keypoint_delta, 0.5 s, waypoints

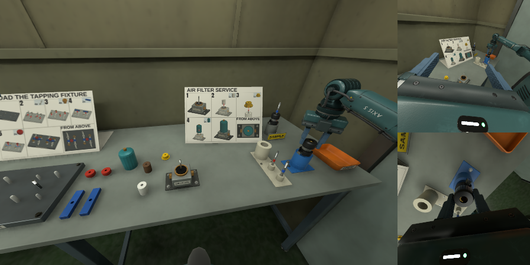R 439 319 416, 0 100 0, 83 0 -57, 43. L -278 62 160, 67 7 74, 73 12 -68, 110. Base. Head 0 33. Camera 447, 0 54 84, 100 0 0

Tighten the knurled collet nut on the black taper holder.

R500501501535500515465500486 L500500500 B500500500
